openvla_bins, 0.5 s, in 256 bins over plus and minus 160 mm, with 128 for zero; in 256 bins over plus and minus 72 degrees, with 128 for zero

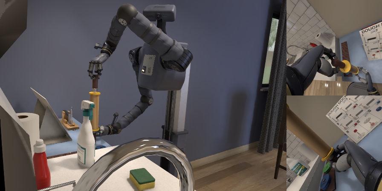R -286 220 1343, -5 20 -98, -97 -22 0, 22, tips 15 29 124, 21 65 126, 6 66 126, -11 64 122, -28 61 109. L -264 -103 1282, -7 98 17, 55 -10 83, 26, tips 15 -25 124, 24 -66 125, 7 -65 126, -10 -40 66, -22 -39 59. Base. Camera 535, 7 -98 -17

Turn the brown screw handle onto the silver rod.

128 128 128 128 128 128 18 129 128 129 128 128 128 128 128 128 128 128 128 128 128 128 128 129 129 125 179 136 20 129 120 126 127 133 127 127 132 126 128 128 125 129 128 125 128 128 128
